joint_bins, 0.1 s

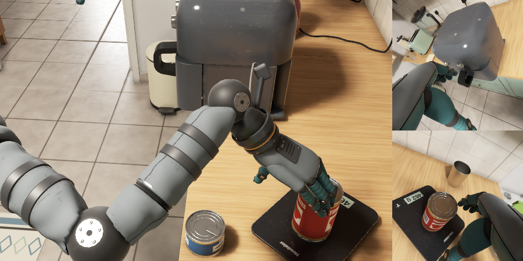R joints 44 75 -21 92 47 -90 67, 459 -507 152, 16 7 -98, 45 -89 1, 96, tips 15 -12 123, 21 105 124, 4 106 125, -13 107 122, -28 104 102. L joints 134 14 -86 86 96 -96 72, 418 -21 359, 0 0 -100, -100 0 0, 96, tips 15 12 123, 21 -106 124, 4 -106 125, -13 -107 122, -28 -104 102. Torso joints 746. Camera 18 -768 697, 49 58 -65, 76 -65 0

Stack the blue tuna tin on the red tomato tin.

105 157 124 151 143 148 156 255 128 128 128 128 128 128 128 128 128 128 128 128 128 128 128 128 128 128 128 128 128 128 255 128 128 128 128 128 128 128 128 128 128 128 128 128 128 128 128
